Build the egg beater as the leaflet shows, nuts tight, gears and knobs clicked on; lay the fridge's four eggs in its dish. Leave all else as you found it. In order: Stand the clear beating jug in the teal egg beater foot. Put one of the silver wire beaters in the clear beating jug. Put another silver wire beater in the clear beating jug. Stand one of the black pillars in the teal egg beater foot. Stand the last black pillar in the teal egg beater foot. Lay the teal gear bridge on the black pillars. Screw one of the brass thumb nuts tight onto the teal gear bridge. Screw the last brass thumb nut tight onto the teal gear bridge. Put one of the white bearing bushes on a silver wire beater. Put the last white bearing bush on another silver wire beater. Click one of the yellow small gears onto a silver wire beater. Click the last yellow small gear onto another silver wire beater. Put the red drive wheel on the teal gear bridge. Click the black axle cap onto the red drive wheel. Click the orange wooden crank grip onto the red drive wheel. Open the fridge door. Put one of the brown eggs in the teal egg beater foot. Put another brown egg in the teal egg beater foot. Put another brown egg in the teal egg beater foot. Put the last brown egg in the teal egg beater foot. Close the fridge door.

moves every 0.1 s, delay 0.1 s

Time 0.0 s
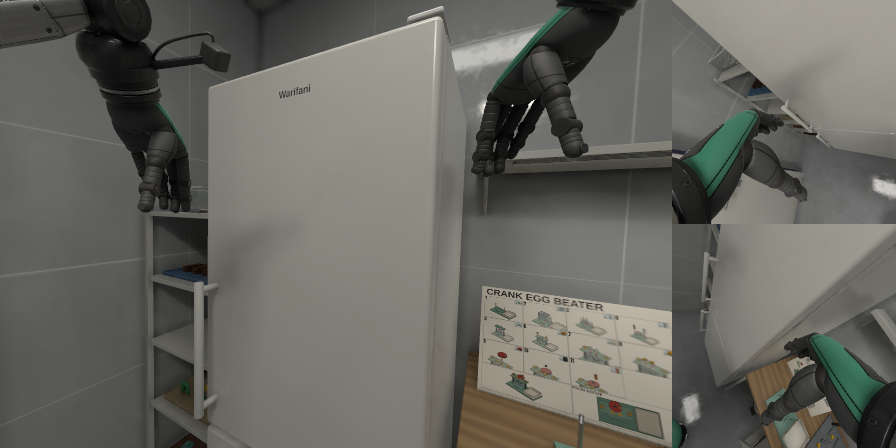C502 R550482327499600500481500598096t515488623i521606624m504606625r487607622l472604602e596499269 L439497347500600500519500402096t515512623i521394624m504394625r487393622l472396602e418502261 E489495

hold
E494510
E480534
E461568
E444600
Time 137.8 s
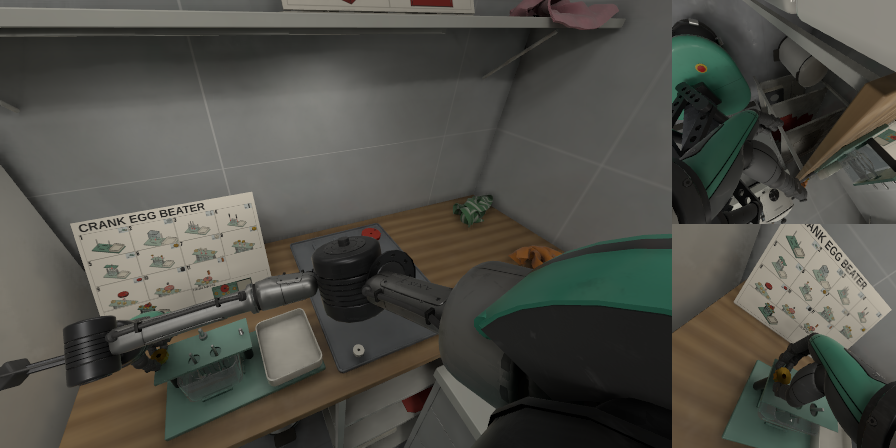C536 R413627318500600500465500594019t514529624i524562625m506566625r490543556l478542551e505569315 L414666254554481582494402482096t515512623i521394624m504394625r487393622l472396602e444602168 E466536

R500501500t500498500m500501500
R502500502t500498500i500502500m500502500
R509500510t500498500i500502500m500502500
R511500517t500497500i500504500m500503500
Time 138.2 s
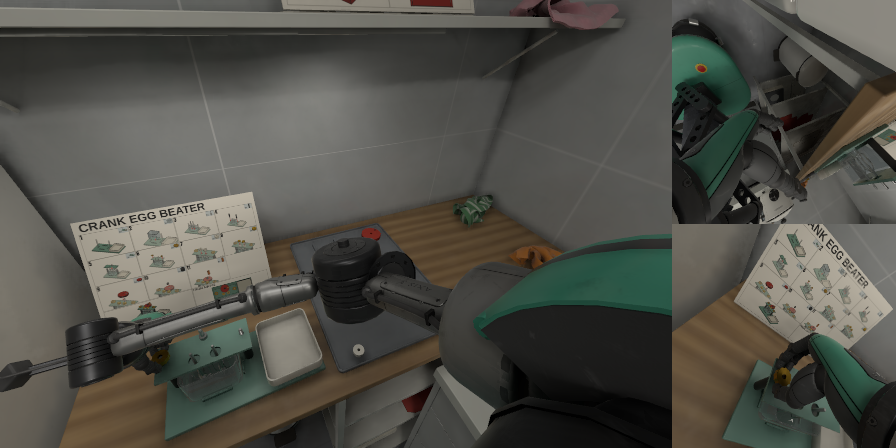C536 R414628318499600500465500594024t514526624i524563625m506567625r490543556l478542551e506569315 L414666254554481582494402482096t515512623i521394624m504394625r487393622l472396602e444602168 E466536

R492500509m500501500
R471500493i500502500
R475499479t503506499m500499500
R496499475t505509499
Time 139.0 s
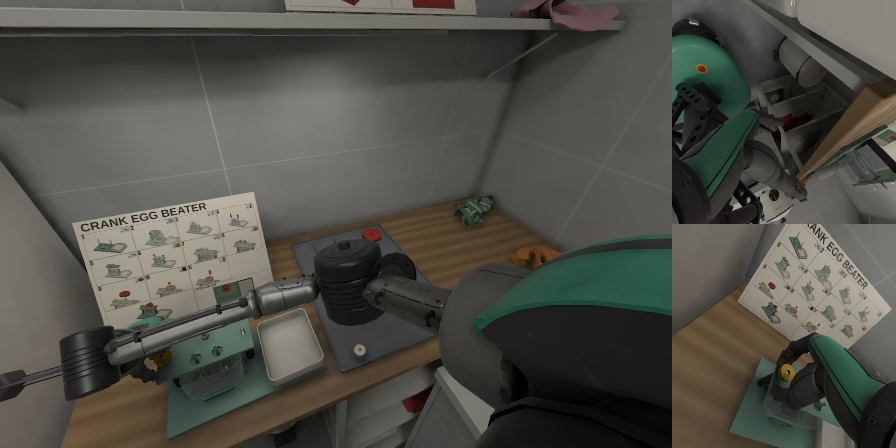C536 R416628316499600501465499594035t515524624i525572626m506575627r490542559l478541553e509570316 L415667254554481582494402481096t515512623i521394624m504394625r487393622l472396602e445602168 E466536

R477500511m500498499r500500502
R461499491m501500500r500501503
R471499476m500501500r500500502l501500502
R494499474t510509500r500500502
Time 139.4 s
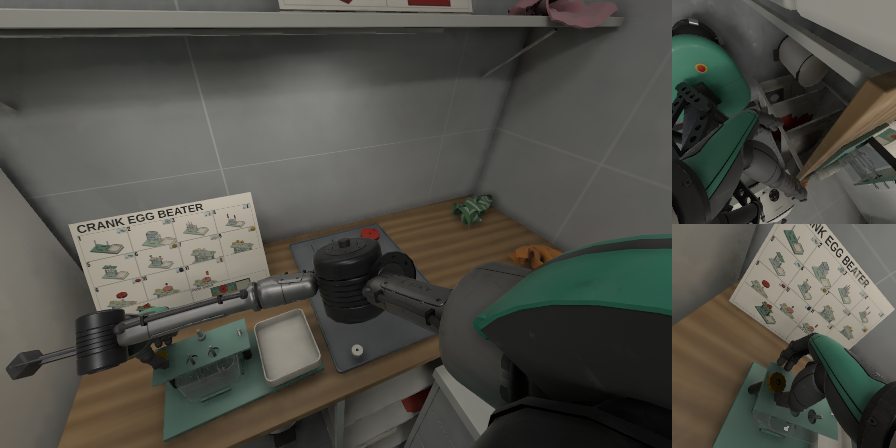C536 R411628320500600500465500594037t507516624i524569625m506568625r490542561l478541555e503569313 L414666254554482582494402482096t515512623i521394624m504394625r487393622l472396602e443602168 E466536

R524501489t503503500r500500502e518503513
R540500509t500501500r500500502l500500502e532501524
R531501525
R506501525m499492499r500499501
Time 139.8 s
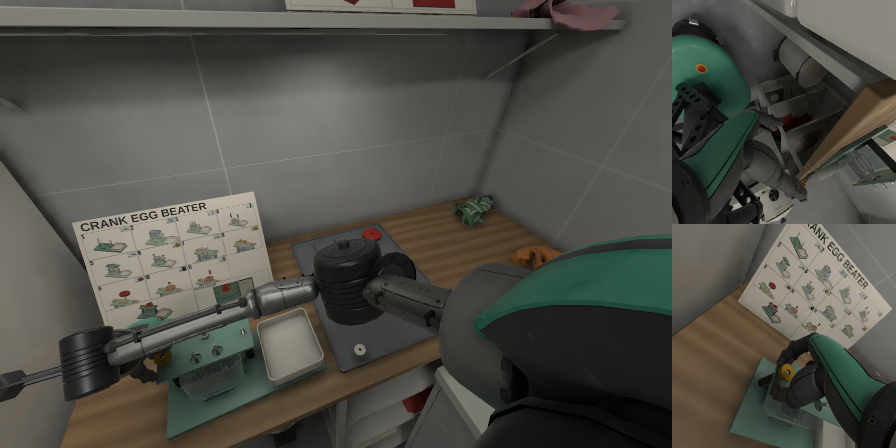C536 R414628315499600501465499594034t516524624i524569625m508577627r490542564l478541557e509569317 L415667254554481582494402481096t515512623i521394624m504394625r487393622l472396602e445602168 E466536

R476499510m500498500l500499501
R461499491r500499501
R471499476500500500500t505502500m500501500
R495499475t509509500l501499501
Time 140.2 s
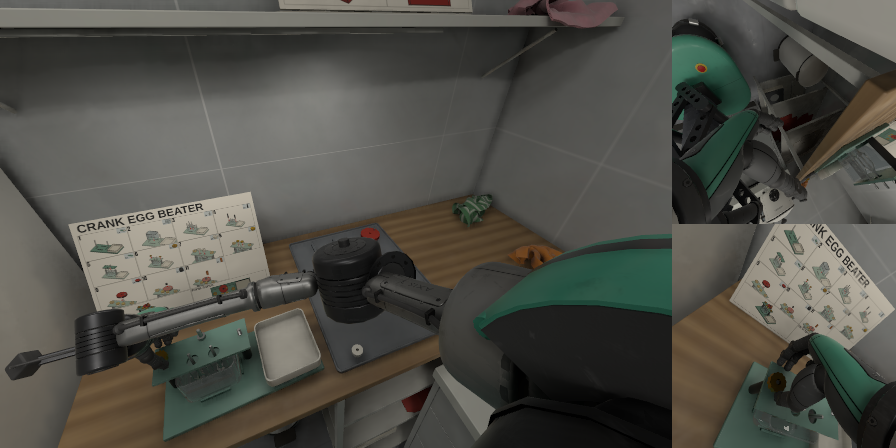C536 R411628320500600499465500594037t507517625i524569625m506568625r490541565l478540559e503569314 L414666254554482582494402482096t515512623i521394624m504394625r487393622l472396602e443602168 E466536

R524500489t503503500e518503513
R540500509t500501500e533501524
R530501525
R506501525m499492498
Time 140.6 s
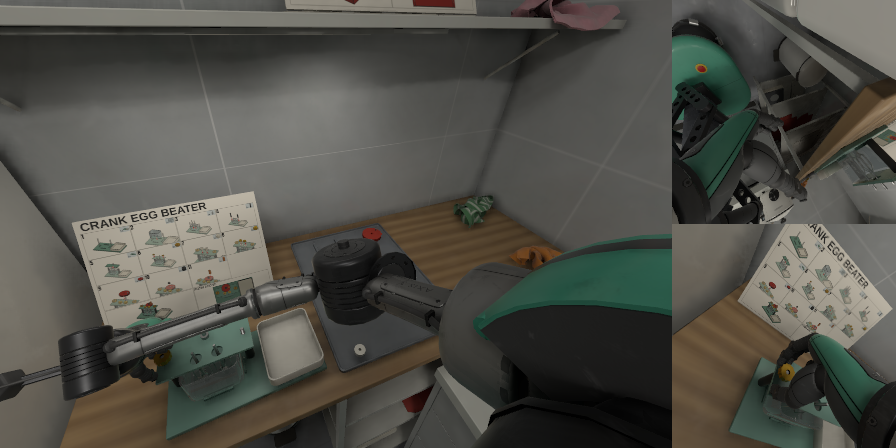C536 R414628315499600500465499594033t516525625i524569625m508577627r490541566l479539560e509569317 L415666254554481582494402481096t515512623i521394624m504394625r487393622l472396602e445602168 E466536

R476500510m500498500
R461500491
R471499476t505502500m500501500
R495499475t510509500
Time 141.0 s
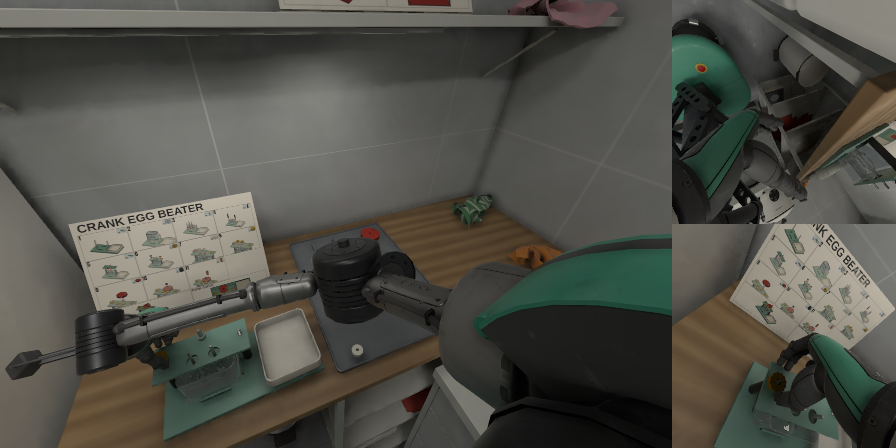C536 R411628320500600499465501594037t507517625i524569625m506569626r490541566l479539560e503569313 L414666254554482582494402482096t515512623i521394624m504394625r487393622l472396602e443602168 E466536

R524500489t503503500e518503513
R540499509t500501500e533501524
R530500524e526498519
R506501525m499492498e506497506
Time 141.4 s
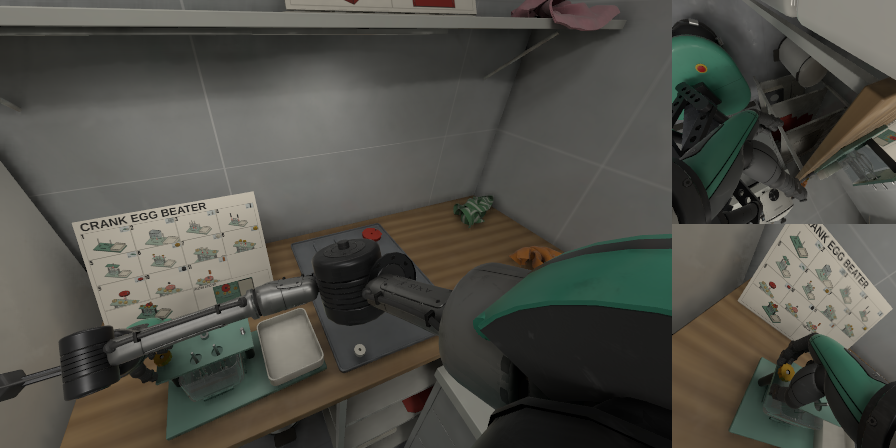C536 R416628316499600500465499594034t516525625i525573626m507576627r490541566l479539560e509569316 L415666254554481582494402482096t515512623i521394624m504394625r487393622l472396602e445602168 E466536

R476500510m500498500e480495489
R461500491
R471498476m500501500
R495499475t509509499
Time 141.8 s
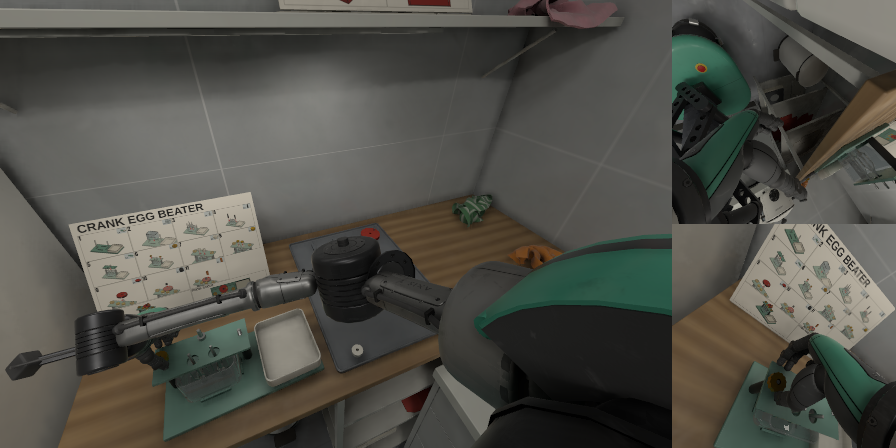C536 R413629321500600499465501594035t507519624i524569625m506569625r490541566l479539560e502568313 L414666253554482582494402482096t515512623i521394624m504394625r487393622l472396602e443602168 E466536

R524500490t502503499
R540500509
R530501524t499499500e526499519
R506501525m499492499e505494507
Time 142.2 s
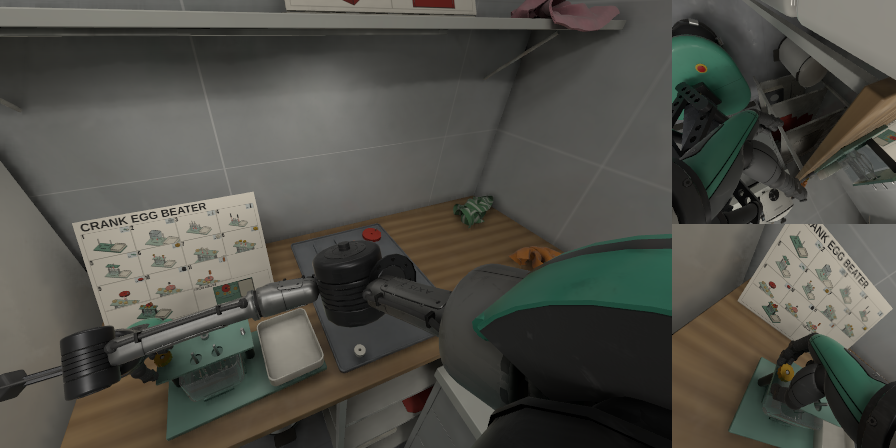C536 R414628315499600500465499594033t516525624i524569625m508577627r490541566l479539560e509570316 L415667254554481582494402481096t515512623i521394624m504394625r487393622l472396602e445602169 E466536

R476499510m500498500e479494490
R461500491e465496477
R471499476m500501500
R495499475t509509500
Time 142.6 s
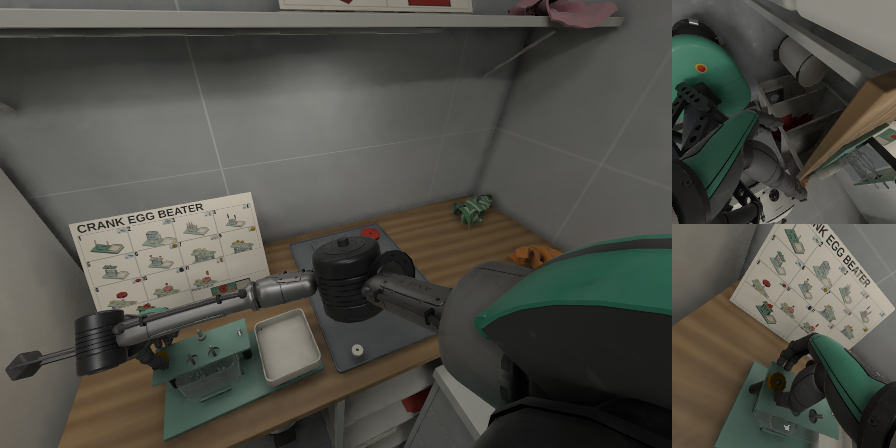C536 R413629321500600499465501594035t507518624i524569625m506568625r490541566l479539560e502568313 L414666253554482582494402482096t515512623i521394624m504394625r487393622l472396602e443602168 E466536

R525500489t503503500
R540500509t500501500
R530501524e525498519
R506501525m499492498
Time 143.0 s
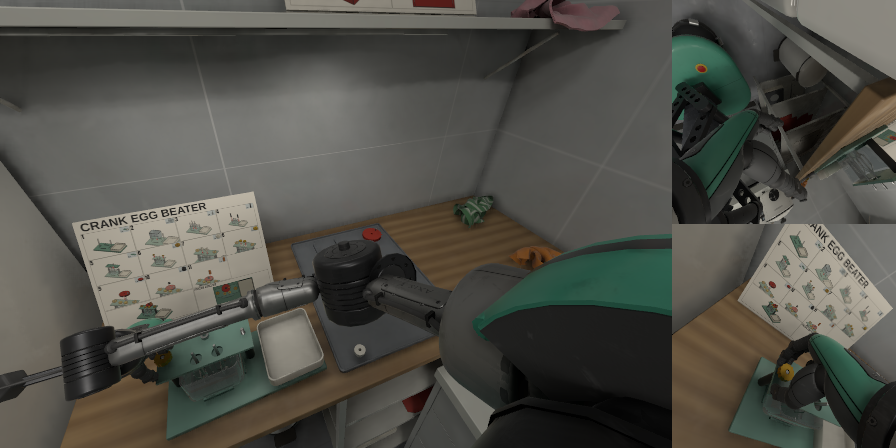C536 R417628316499600500465499594035t516525624i525573626m507576627r490541566l479539560e509570316 L415667254554481582494402482096t515512623i521394624m504394625r487393622l472396602e445602168 E466536

R476499510m500498499
R461500491
R471499476t505502500m500501500
R495499475t509509500
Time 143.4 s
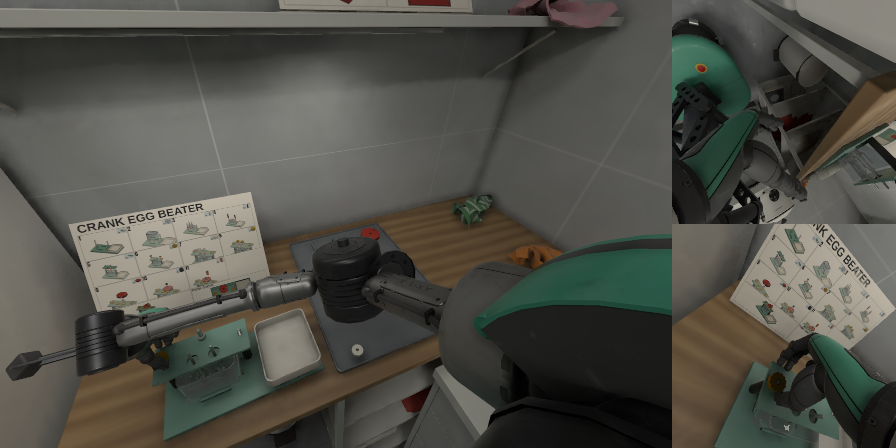C536 R411629320500600499465501594037t508517624i524569625m506569625r490541566l479539560e502569314 L414666254554482582494402482096t515512623i521394624m504394625r487393622l472396602e443602168 E466536

R524500490t503503500e518503513
R540500509t500501500
R530501524
R506501524m499493499
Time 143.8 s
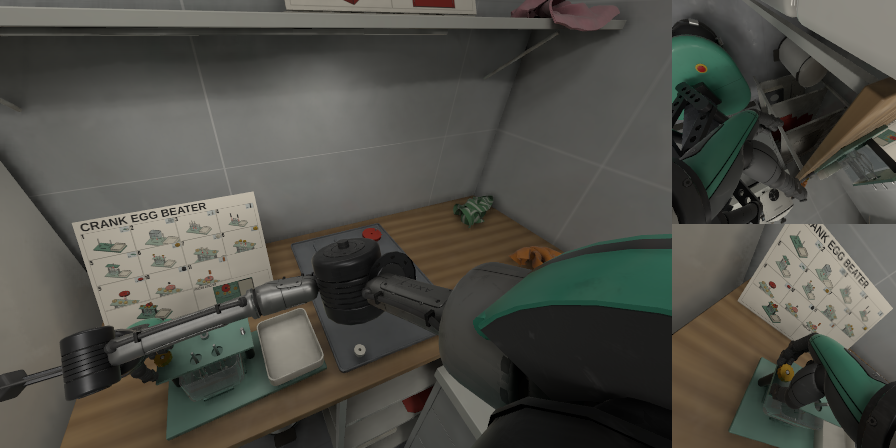C536 R414628315499600501465499594033t516525624i524569625m508577627r490541566l479539560e509569317 L415667254554481582494402481096t515512623i521394624m504394625r487393622l472396602e445602168 E466536

R476500510m500498500
R461500491
R471499476t505502500
R493499476t509509500m500501500e492500493
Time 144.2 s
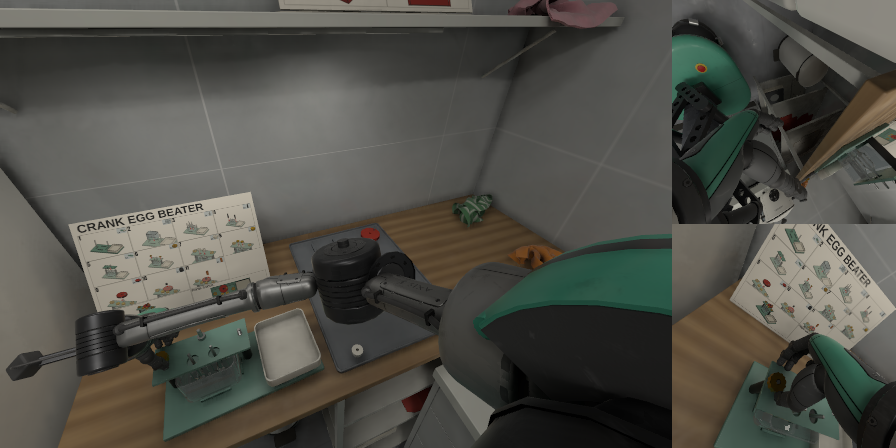C536 R411629320500600499465501594037t508517624i524569625m506569625r490541566l479539560e502569313 L414666254554482582494402482096t515512623i521394624m504394625r487393622l472396602e443602168 E466536

R512500492t503503500e508500507
R519499511t500501500
R515500514
Rm500498500
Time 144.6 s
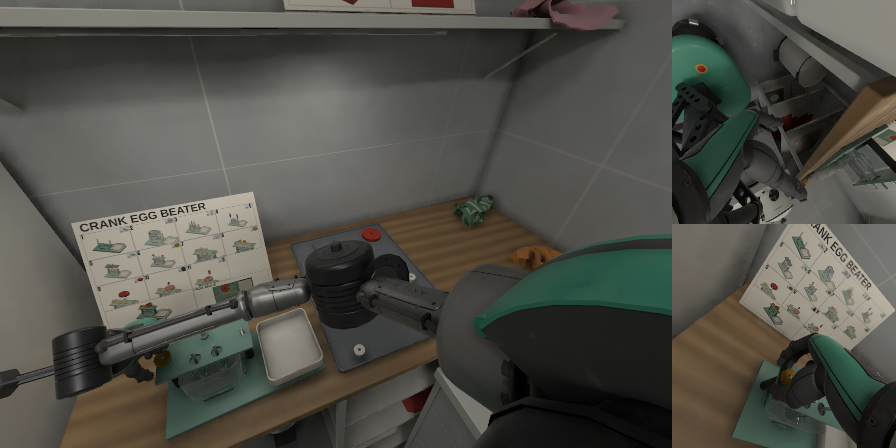C536 R413629316500600500465500594030t516525624i524569625m506571626r490541566l479539560e504569314 L415666254554481582494402482096t515512623i521394624m504394625r487393622l472396602e445602168 E466536

hold
hold
hold
hold
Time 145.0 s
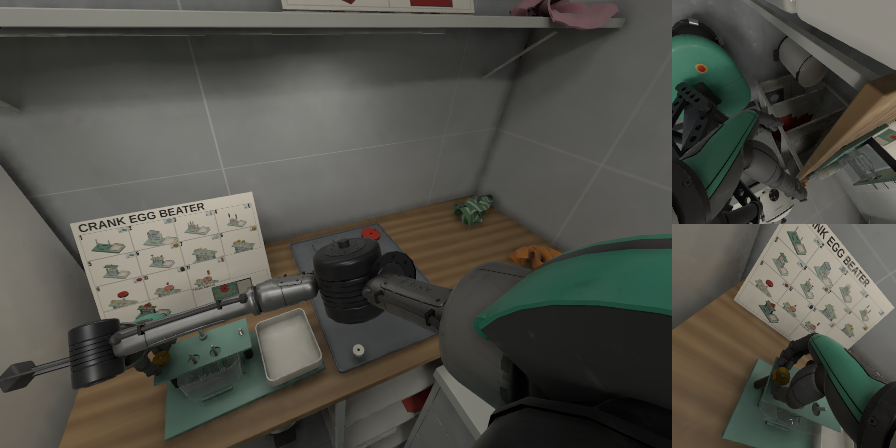C536 R414629318500600500466500594029t515525624i524569625m506569625r490541566l479539560e506569315 L415666254554481582494402482096t515512623i521394624m504394625r487393622l472396602e444602168 E466536

hold
hold
R506499512500493500500
R509499519500486500500
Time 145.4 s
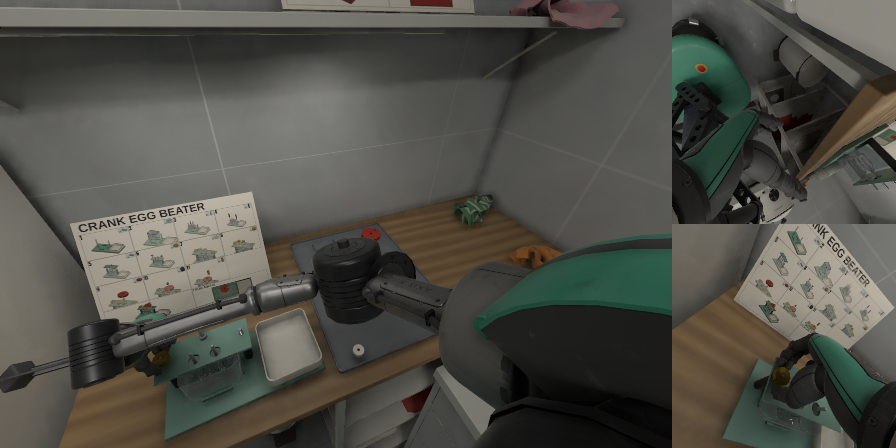C536 R414629318500600500466500594029t515525624i524569625m506569625r490541566l479539560e505569315 L414666254554481582494402482096t515512623i521394624m504394625r487393622l472396602e444602168 E466536

R492500508500484500500
R474500489500484500500
R481499475500483500500t502508499e491497496
R504500476501483500500t504510499e512497509
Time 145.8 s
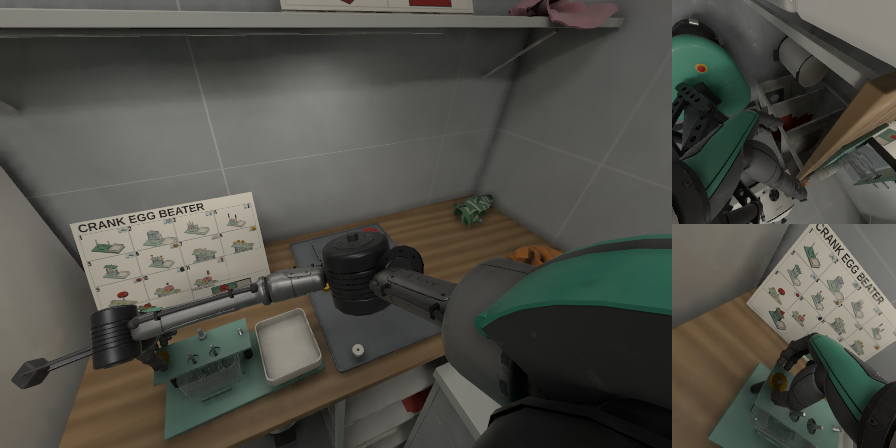C536 R410628319500600499447501585037t512517625i524569625m506569625r490541566l479539560e506568317 L414666254554482582494402482096t515512623i521394624m504394625r487393622l472396602e443602168 E466536

R526501498500483500500t501503500e534496522
R532499520499484501500t500499500
R515500520499490500500
R493501505m499495498
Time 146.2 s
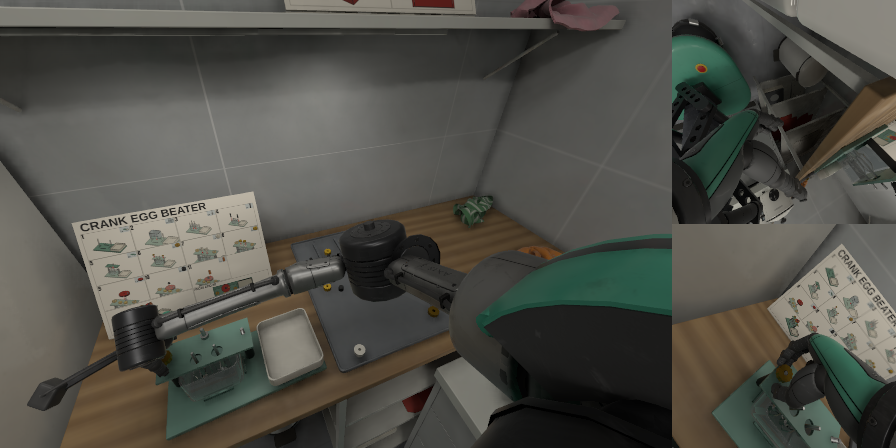C536 R417628317500600500428500569032t515526624i525572626m507574627r490541566l479539560e518566324 L415666254554481582494402481096t515512623i521394624m504394625r487393622l472396602e445602168 E466536

R485500496i499494499m500499499
hold
Ri500499500
Ri500501500
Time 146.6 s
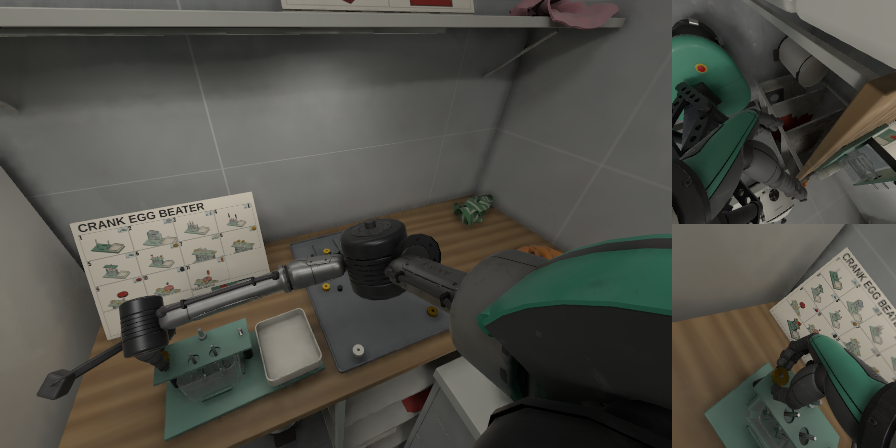C536 R414628318500600500425501567029t515524624i524568625m506569625r490541566l479539560e515566322 L415666254554481582494402482096t515512623i521394624m504394625r487393622l472396602e445602168 E466536

hold
hold
R501500513500493500500
R499500520500486500500
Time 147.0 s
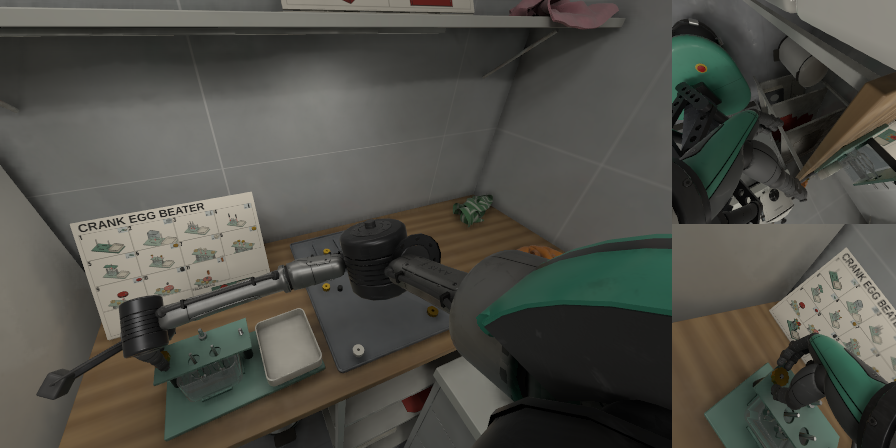C536 R414628318500600500426500567030t515524624i524569625m507569625r490541566l479539560e515566322 L414666253554481582494402482096t515512623i521394624m504394625r487393622l472396602e444602168 E466536

R490499502501484501500
R482499475500484501500t500504500e487497495
R495500467500487500500t503507499
R513499478500492500500t507510499
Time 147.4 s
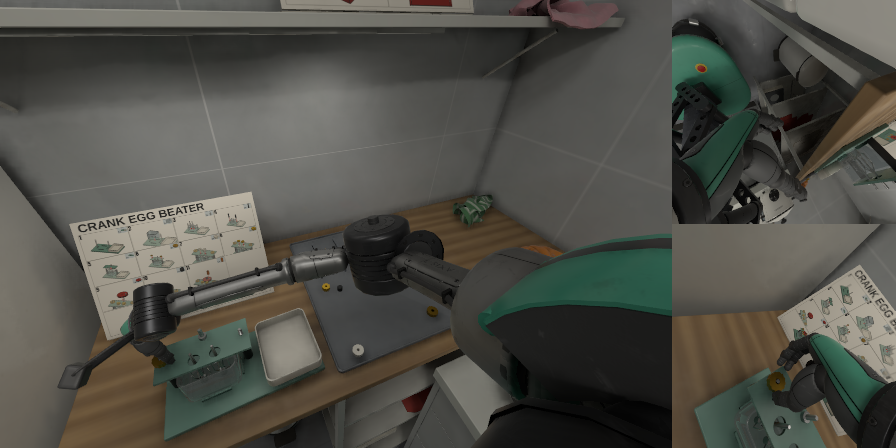C536 R411629318500600500413500550037t509517625i524569625m507569625r490541566l479539560e515565323 L414666253554482582494402482096t515512623i521394624m504394625r487393622l472396602e444602168 E466536

R525501507500497500500t502504500
R523500529t500499500
R507501523m499495499
R491501504m499493499
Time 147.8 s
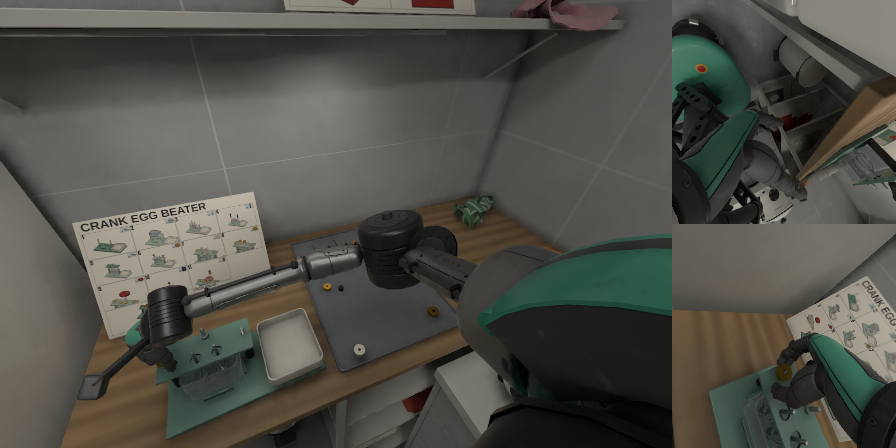C536 R418628318499600500410499543033t515526624i525574626m507575626r490541566l479539560e523564327 L415667254554481582494402481096t515512623i521394624m504394625r487393622l472396602e445602169 E466536

R487500492i499493499m500498500
hold
Ri500499500m500501500
Ri500501500
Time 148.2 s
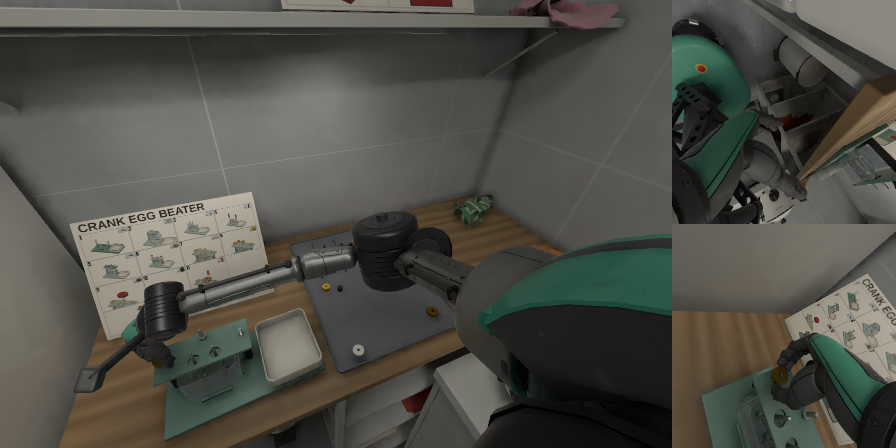C536 R414629318500600500410500544029t515524624i524568625m507568625r490541566l479539560e519565325 L414666254554481582494402482096t515512623i521394624m504394625r487393622l472396602e444602168 E466536

hold
hold
R498500512e499495502
R495499519
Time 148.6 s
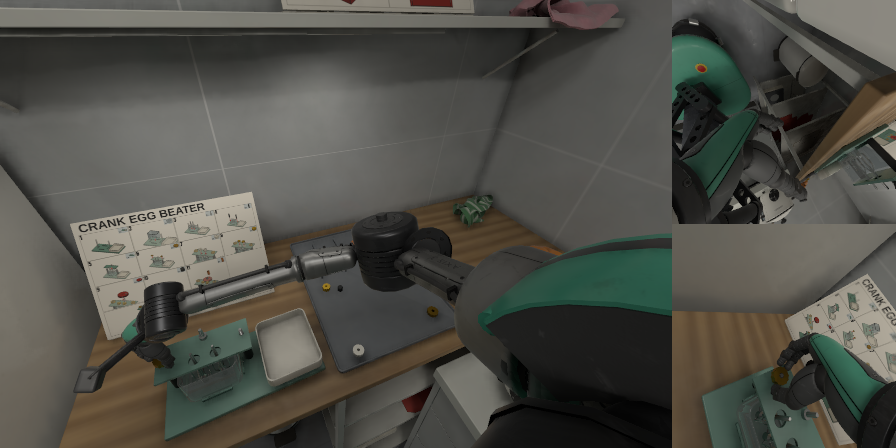C536 R414629318500600500410500544030t515524624i524569625m506569625r490541566l479539560e519565325 L414666253554481582494402482096t515512623i521394624m504394625r487393622l472396602e444602168 E466536

R488499500
R484499473t501503500
R497499465t504505500
R513499475t510510500
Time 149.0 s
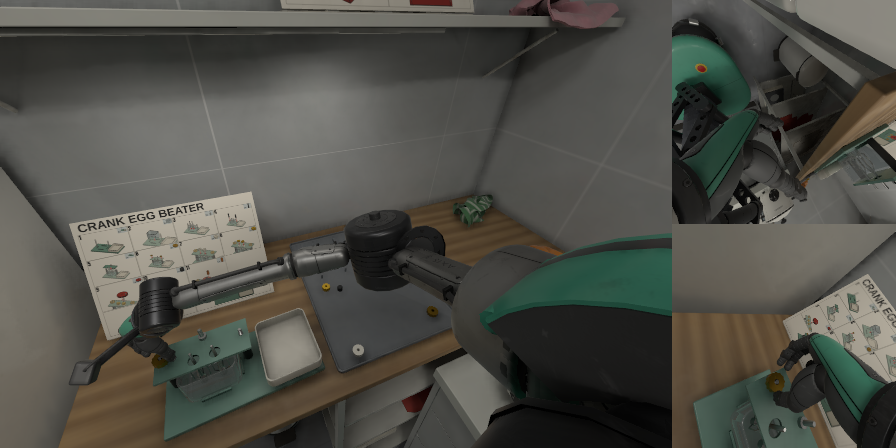C536 R412629320500600500410500544036t508518624i524569625m506569625r490541566l479539560e515564323 L414666253554481582494402482096t515512623i521394624m504394625r487393622l472396602e444602168 E466536

R525501507e524497511
R523500529t500501500e524493512
R507501524t499499500e507495505
R492502505m499491498
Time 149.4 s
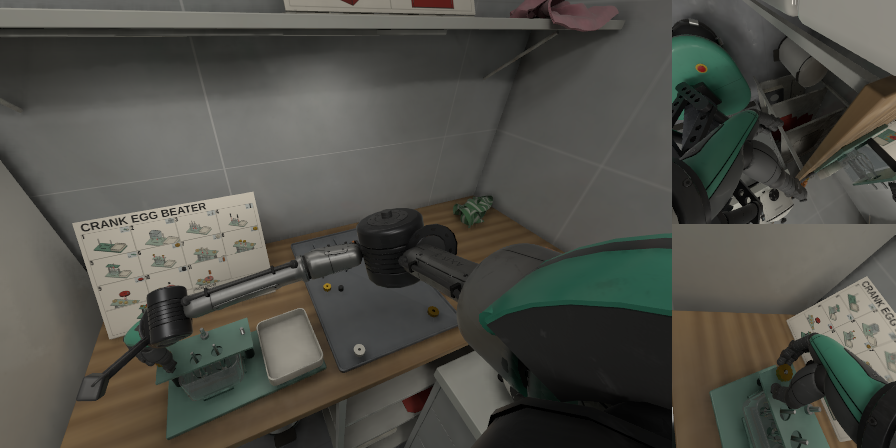C536 R418628318499600500410499543034t516526624i525572625m507576627r490541566l479539560e523564327 L415666254554481582494402481096t515512623i521394624m504394625r487393622l472396602e445602169 E466536

R488501493i498494500m500497500
R493499495m500499500
Ri500499500m500501500
Rm500501500
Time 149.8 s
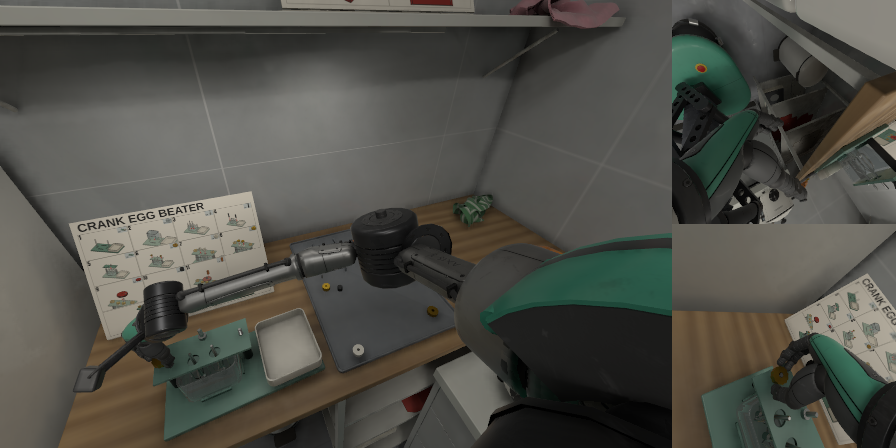C536 R414628318500600500410500544029t515525624i523569625m506568625r490541566l479539560e519564325 L414666253554481582494402482096t515512623i521394624m504394625r487393622l472396602e444602168 E466536

Ri500501500
Ri500501500
hold
R500500504
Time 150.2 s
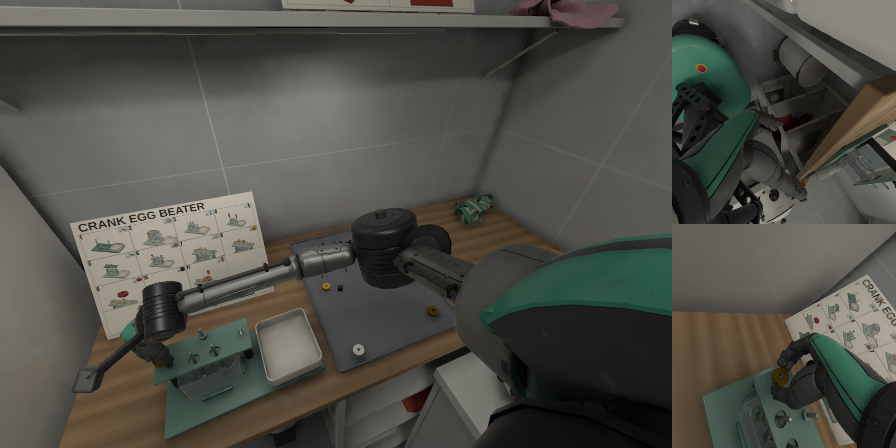C536 R414628318500600500410500544030t515524624i523569625m506569625r490541566l479539560e519564325 L414666253554481582494402482096t515512623i521394624m504394625r487393622l472396602e444602168 E466536

R498500516
R494499516
R486499492
R487499469
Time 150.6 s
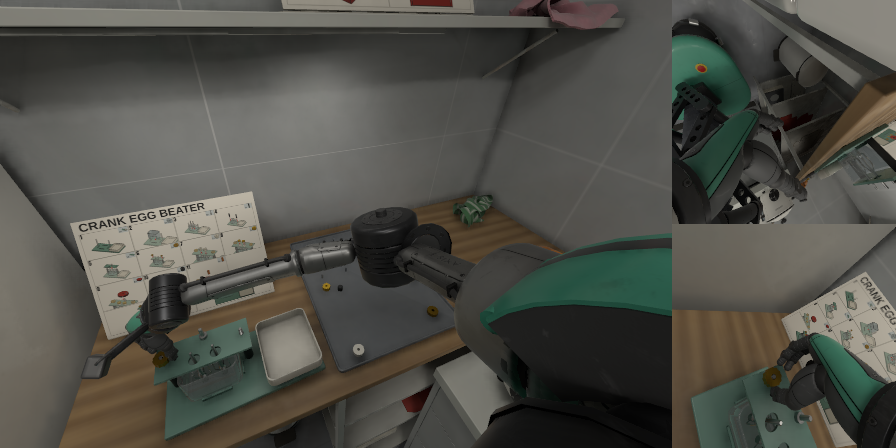C536 R413628322500600500410500544033t514522625i523569625m506569625r490541566l479539560e518563325 L414666254554481582494402482096t515512623i521394624m504394625r487393622l472396602e444602168 E466536

R502499467t506507500
R517499484t510511500e515500506
R526501516t502503500e525494512
R519500529
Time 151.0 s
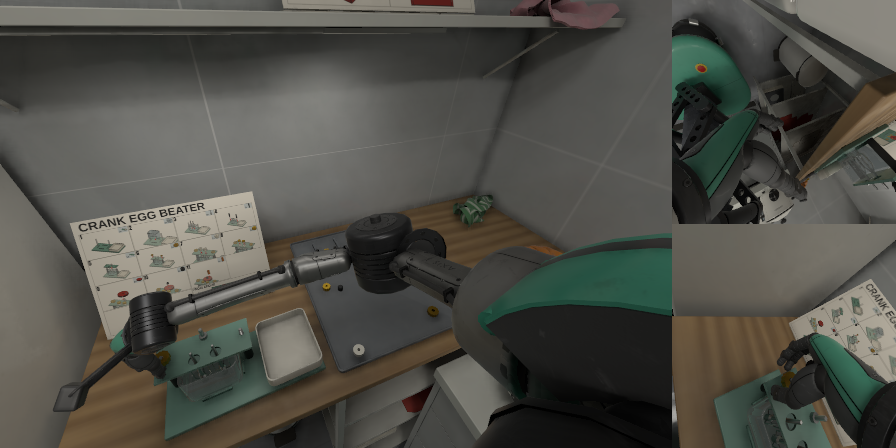C536 R414628313500600500410500544030t516525625i523569625m506570625r490541566l479539560e519565325 L415666254554481582494402482096t515512623i521394624m504394625r487393622l472396602e445602168 E466536

R502502518t499498500m499492498
R489502500i499494499
R489500492i499494499m500499500
hold
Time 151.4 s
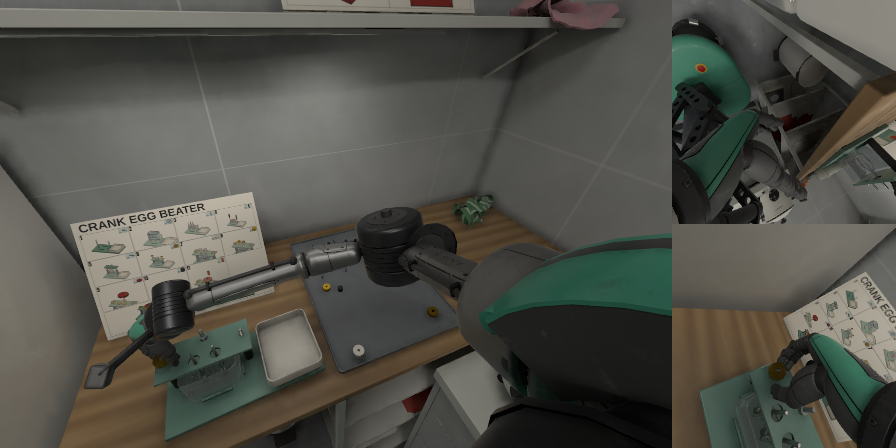C536 R415629318500600500410500544030t516525624i524571625m507569625r490541566l479539560e520564325 L414666253554481582494402482096t515512623i521394624m504394625r487393622l472396602e444602168 E466536

R499499499i500500501
Ri500501500
Ri500501500
hold
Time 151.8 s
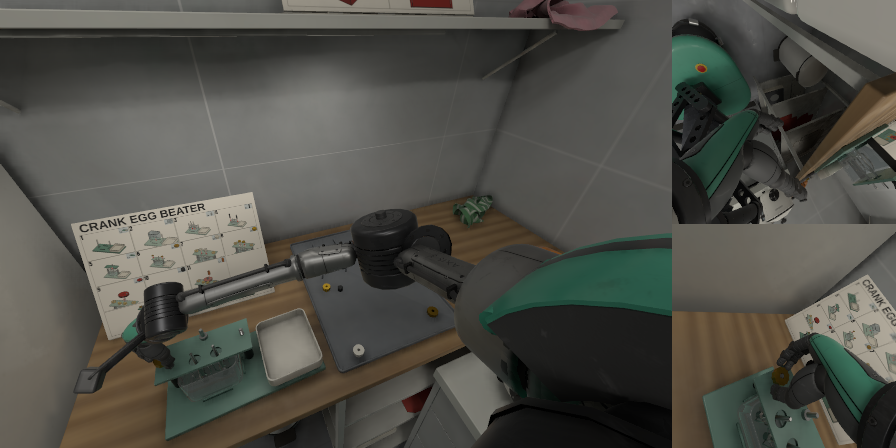C536 R414629318500600500410500544030t515524624i524569626m507569625r490541566l479539560e519564325 L414667254554481582494402482096t515512623i521394624m504394625r487393622l472396602e444602169 E466536

Rt500505500i500496500m500495500
R499498499
Rt500505500i500496500m500495500
R499499499t500500499i500496500m500499500
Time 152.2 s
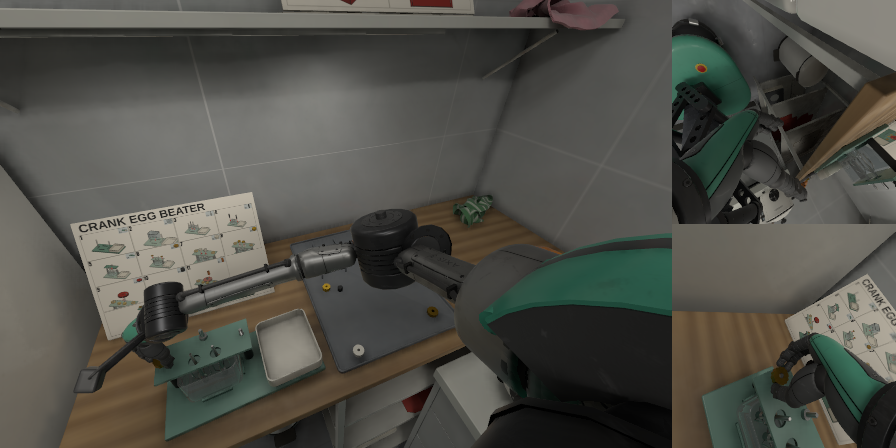C536 R414629318500600500410500544025t515526625i524566625m507566626r490541566l479539560e519564325 L414666254554481582494402482096t515512623i521394624m504394625r487393622l472396602e444602168 E466536

R500500500500504500500t500500499i500495500m500500499
R500500500500516500500t500505499i500499500m500497499
R500500499500526500500t501517496i499496498m499492497r500500499l500501498
R500500499500530500500t502524493i498492497m499489496r500500497l501500497e484507490
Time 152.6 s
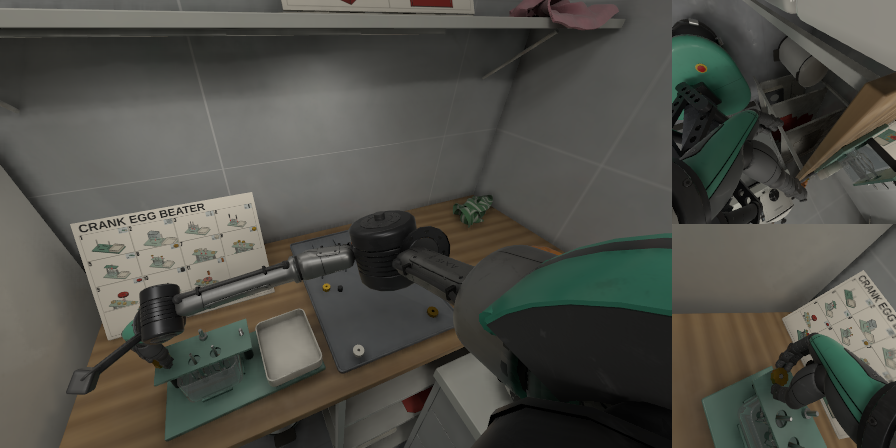C536 R414628318500600500412500548025t515525624i524564626m507566625r490541566l479539560e518565324 L414666254554481582494402482096t515512623i521394624m504394625r487393622l472396602e444602168 E466536

R500500500500530500500t504526492i498490497m499486495l501500497
R500500501501530500500t506527491i498489496m500485494r500500497l501500497
R500500501501530499500t508528490i498488496m500484493r500500497
R500500501500531499500l500500498
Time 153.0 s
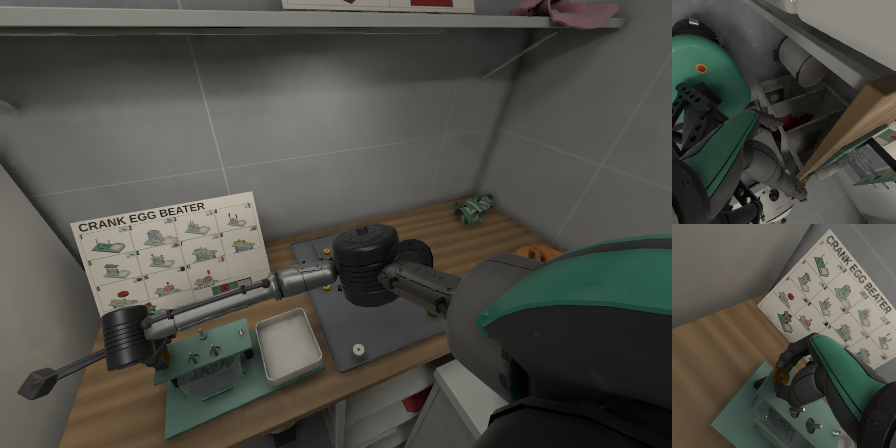C536 R414628318499600500444500583020t511529624i523563625m506565626r490540563l479539556e511568320 L414666254554481582494402482096t515512623i521394624m504394625r487393622l472396602e444602168 E466536

R501499500500527500500t511528490i498489496r500500497l500500498e481501485
R501499500500516500500
Rt508517495i499494498m498489496r500500499
R501499500500499500500t502503500i500499500m500498500r500500501l500500501
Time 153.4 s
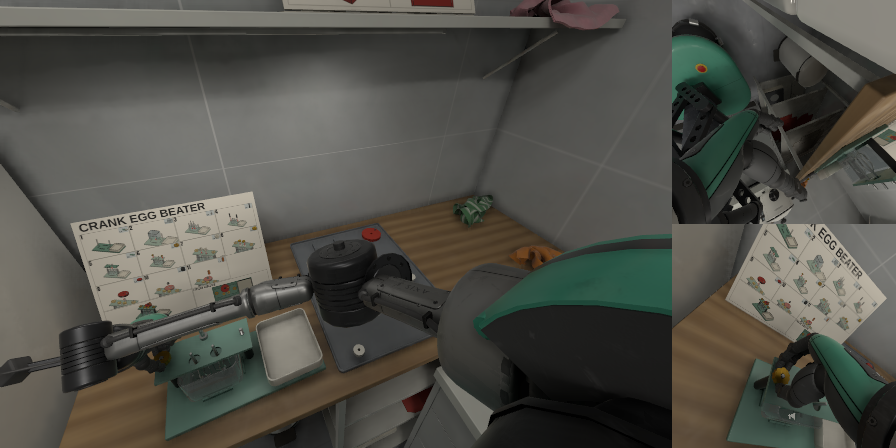C536 R414628318499600500474500597019t509529624i524562625m508566626r490540560l479539554e504569314 L415666254554481582494402482096t515512623i521394624m504394625r487393622l472396602e445602168 E466536

R501499500500496500500t500499500i500501500m500501500
R501498500500492500500t500498500i499502500r500500501
R501498500500491500500t501498500i499502500m500502500
R501498500500494500500t501498500i499502500m500502500
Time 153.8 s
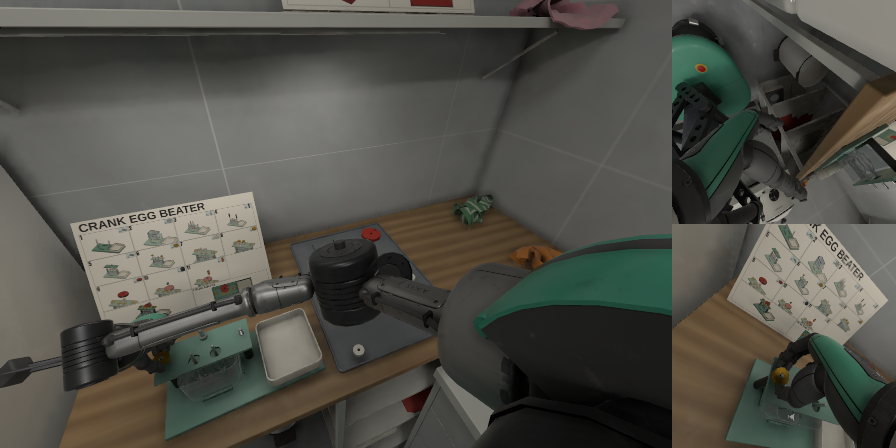C536 R414628318500600500473500596023t509527624i525563625m508567626r490540560l478539554e505569315 L414666254554481582494402482096t515512623i521394624m504394625r487393622l472396602e444602168 E466536

Rt502495500i500506500m500505500r500500502l500500502
Rt504496500i500507500m499503499r500500503l500500503
Ri500505500r500501503l501500504
Rt503499500i500501500r500500502l501500502
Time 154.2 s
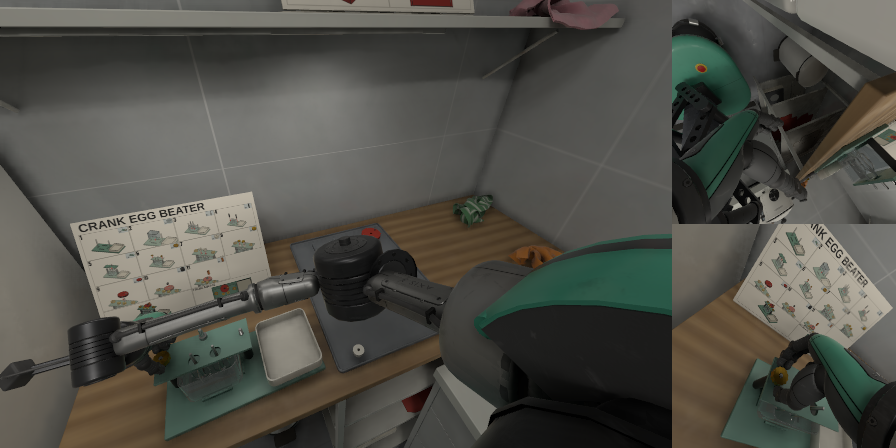C536 R414628318500600500466500594033t511523624i524570625m507571626r490540562l478539556e506568316 L414666254554481582494402482096t515512623i521394624m504394625r487393622l472396602e444602168 E466536

Rt502500500r500500502l500500502
Rr500500502l500500501
hold
R502500504500497500500i500501500
R507501515500491500500t501506499i500498500m500497499
